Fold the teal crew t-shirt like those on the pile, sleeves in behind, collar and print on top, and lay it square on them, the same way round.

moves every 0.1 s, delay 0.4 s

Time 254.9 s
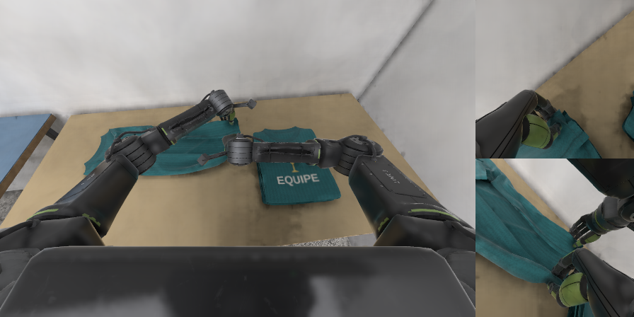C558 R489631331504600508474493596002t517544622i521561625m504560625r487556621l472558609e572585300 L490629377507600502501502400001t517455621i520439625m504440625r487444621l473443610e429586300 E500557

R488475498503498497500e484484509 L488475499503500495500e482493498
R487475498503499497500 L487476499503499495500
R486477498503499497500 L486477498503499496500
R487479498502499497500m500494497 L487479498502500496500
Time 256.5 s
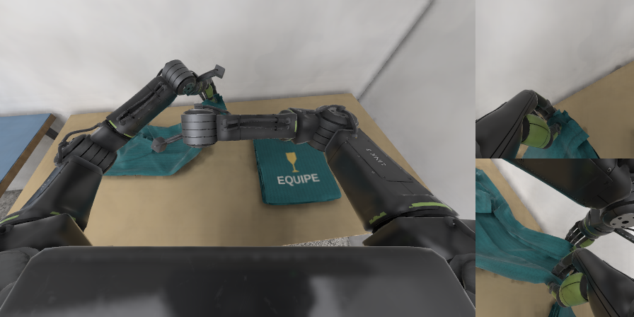C558 R474601331515597520467486593002t516544621i520561625m503560624r487555621l472558609e551569309 L475600377527595514505513401001t517455621i520439626m504440625r487444621l473443610e408580296 E500557

hold
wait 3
R502499499 L502498499
R504499499 L504498499 B500502500
R506499499 L506498499 B500504500
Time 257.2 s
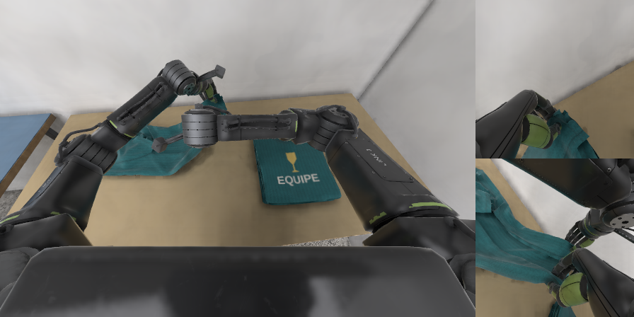C558 R474602331515597520467486593002t516544621i520561625m503560624r487555621l472558609e551569309 L475600377527595514505513401001t517455621i520439626m504440625r487444621l473443610e408580296 E500557

R506498499 L506499499 B500506500
R507498499 L507499499 B500508500
R508499499 L509499499 B499509500
R510499499e510497500 L510499499 B499510500
R512498499 L512498499501500500500 B500511500
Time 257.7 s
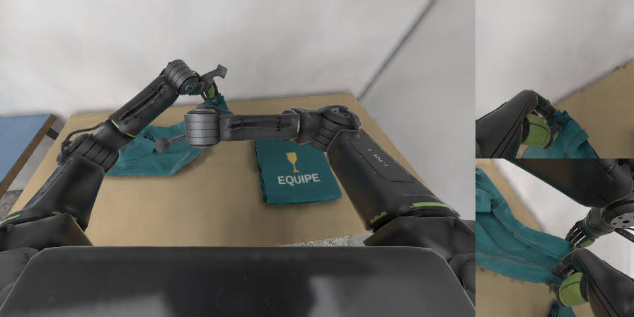C558 R476602331515597520467486593002t516544621i520561625m503560624r487555621l472558609e552569309 L477599377527595514505513401001t517455621i520439626m504440625r487444621l473443610e409580296 E500557

R514499500 L513498500 B500512500
R514500500 L514500500 B499513500
R515499499 L515499499 B499514500
R515498498 L515498499 B500515500
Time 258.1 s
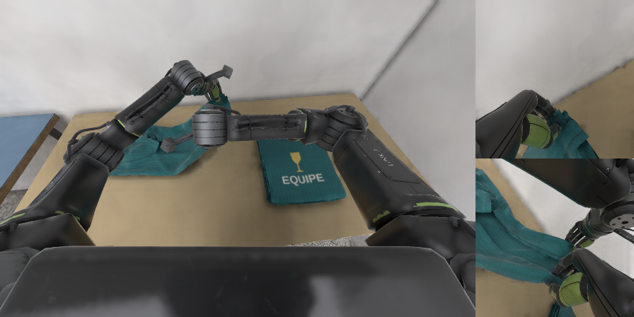C558 R480602331515597520467486593002t516544621i520561625m503560624r487555621l472558609e556569309 L481600377527595514505513401001t517455621i520439626m504440625r487444621l473443610e412580298 E500557

R516499499 L516498499 B500516500
R516499500 L516499500e512497506 B499516500
R516499500 L516499500e512497506 B499516500
R516498499 L517498499e513498505 B499516501
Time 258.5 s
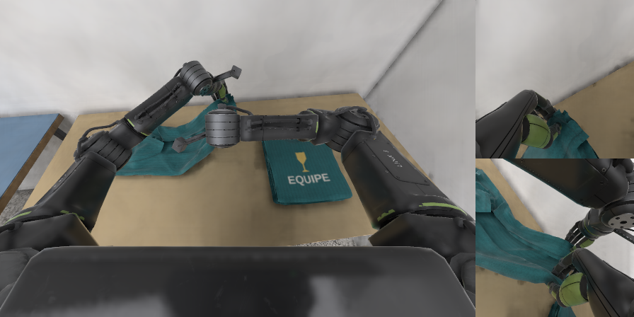C558 R486602331515597520467486593002t516544621i520561625m503560624r487555621l472558609e562569308 L487600377527595515505514401001t517455621i520439626m504440625r487444621l473443610e416581299 E500557

R517499499 L517498499 B499517501
R516499499 L516499499 B499516500
R515499500 L515499499 B500515500
R515499500 L515499500 B500515500
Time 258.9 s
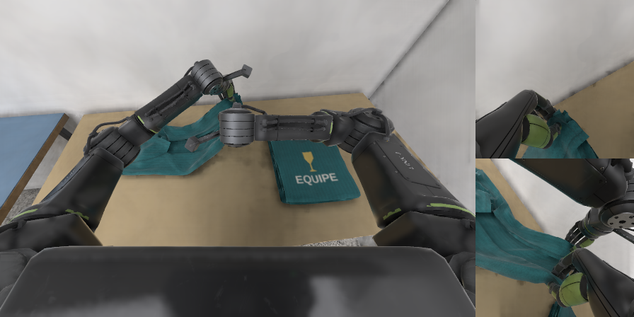C558 R493601332515597520467486593002t516544621i520561625m503560624r487555621l472558609e570569307 L494599378527595515505514401001t517455621i520439626m504440625r487444621l473443610e422579302 E500557

R515499500e515495496 L514499500 B500515500
R513499499e514495496 L513499499 B499513500
R512499499 L512498499 B499512500
R511499498 L511498499 B499511500
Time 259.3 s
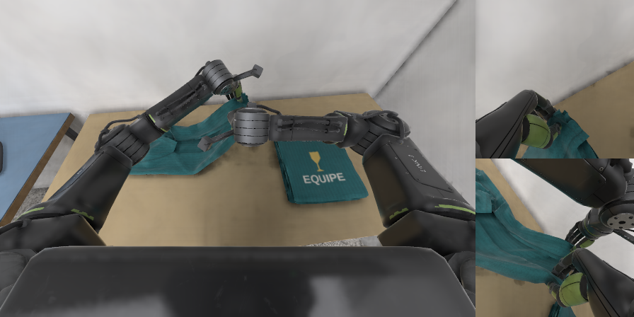C558 R500601332515597520467486593002t516544621i520561625m503560624r487555621l472558609e577569305 L501599378527595515505514401001t517455621i520439626m504440625r487444621l473443610e428579303 E500557

R510499499 L510498499 B500510500
R509499500 L508499500 B500508500
R507499500 L507499500 B500507500
R505499499 L506499499 B500506500
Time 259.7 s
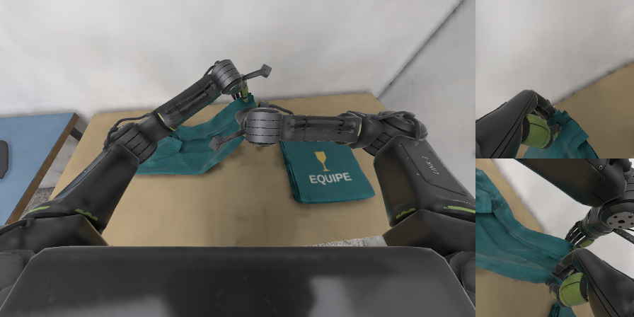C558 R505601332515597520467486593002t516544621i520561625m503560624r487555621l472558609e583568303 L506599378527595515505514401001t517455621i520439626m504440625r487444621l473443610e432579304 E500557

R503499498 L503499498 B500504500
L501499499
R501499499
hold
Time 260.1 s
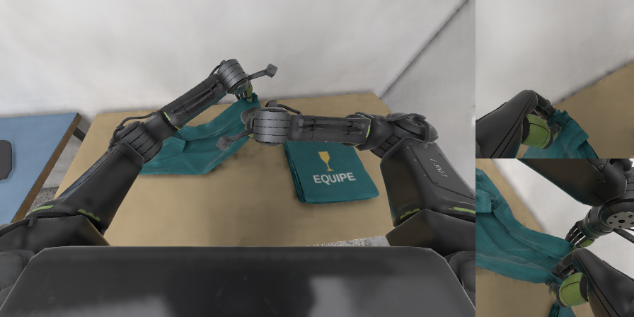C558 R509601332515597520467486593002t516544621i520561625m503560624r487555621l472558609e586568301 L509599378527595515505514401001t517455621i520439626m504440625r487444621l473443610e435578305 E500557

hold
hold
hold
hold
